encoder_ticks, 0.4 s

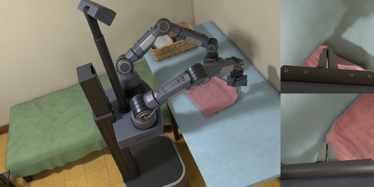R joints 0 65 13 55 -38 64 146, 647 -149 852, 5 -4 -100, -84 54 -6, 3. L joints -8 62 9 65 -32 62 74, 595 75 858, 0 0 -100, 69 -73 0, 3. Torso joints 516. Base. Camera 13 -1311 2201, 4 73 -68, 94 -26 -22
2043,2789,2191,2679,1616,2781,3711,3,1953,2754,2153,2790,1686,2753,2889,3,516,0,0,2048

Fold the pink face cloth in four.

2089,2699,2253,2795,1605,2800,3583,3,1928,2700,2143,2850,1705,2753,2972,4,516,0,0,2048
